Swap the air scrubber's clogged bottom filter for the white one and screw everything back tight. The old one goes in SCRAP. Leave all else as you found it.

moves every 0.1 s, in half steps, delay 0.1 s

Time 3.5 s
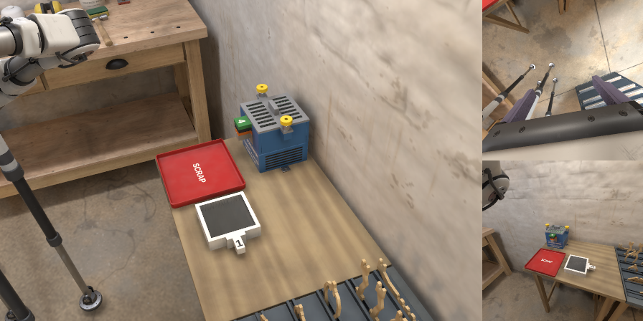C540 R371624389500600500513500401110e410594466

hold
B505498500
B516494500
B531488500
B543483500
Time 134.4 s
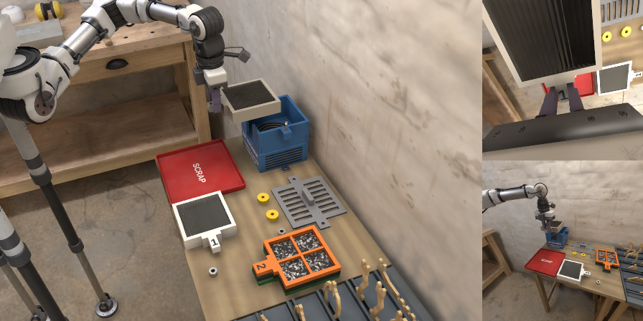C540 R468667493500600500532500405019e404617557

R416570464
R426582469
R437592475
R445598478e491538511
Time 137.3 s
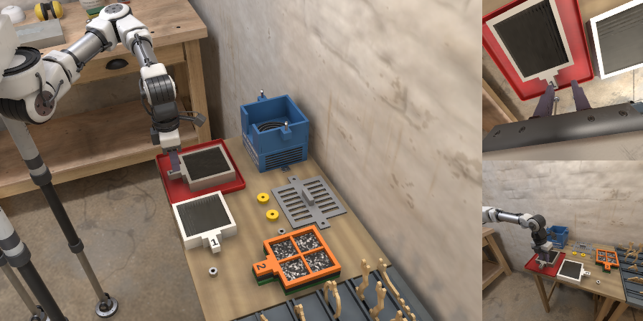C540 R449693472501600500509500400033e415627553

R547512405500574500500e598516423
R547512405500574500500e588514421
R546512406500574500500e580514416
R546512406500574500500e571516415
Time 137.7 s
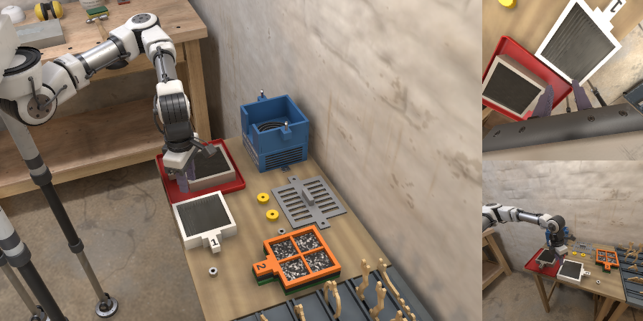C540 R459695452500600500457500410036e434630536

R546512406499574499500e563512412
R547512408499574499500
R546514409500570500500
R541518416500562500500
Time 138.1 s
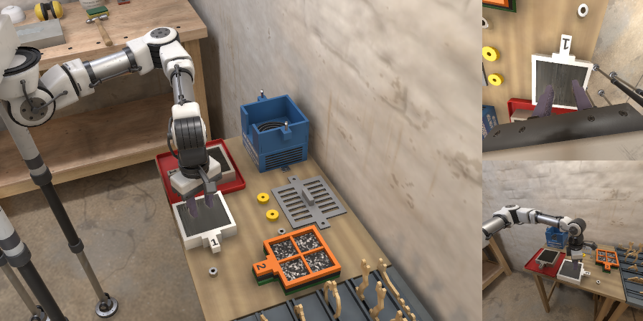C540 R468698432500600500416500445036e447634517

R530522438499538499500
R521524464499514499500e514508465
R510518485
R503510497
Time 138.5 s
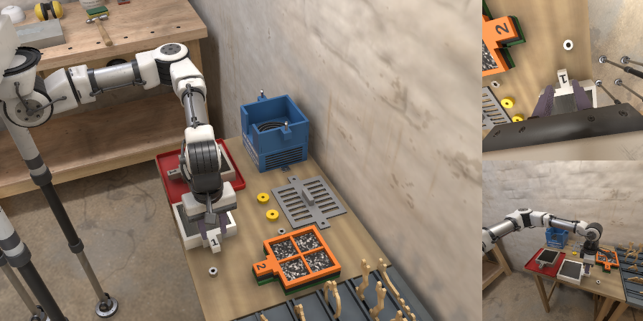C540 R474702420500600500406500466036e451636507

R500504500
R500502500
hold
hold
hold
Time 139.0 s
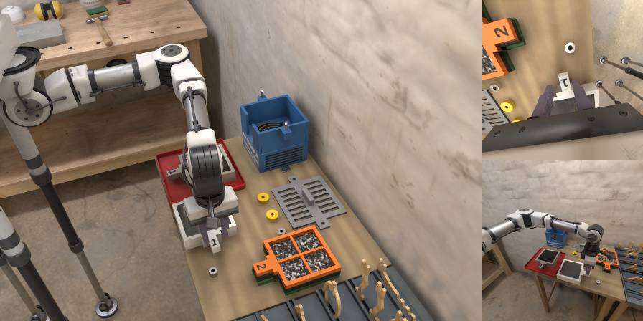C540 R474703420500600500406500466036e451637507

R493514501
R489528500500502500500
R492538500
R497538500
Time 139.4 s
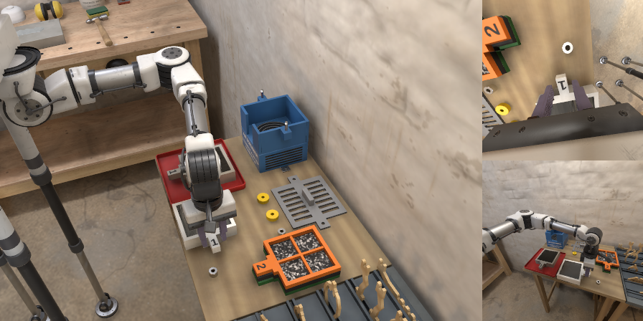C540 R473708420500600500406500467036e451639508

R499528501
R500514500500500500473
hold
hold
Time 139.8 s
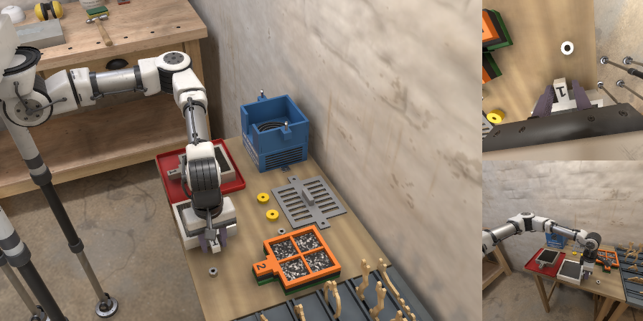C540 R473712420500600500406500467021e451642507

hold
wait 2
R500496500
R500478500
R500454503e500472506
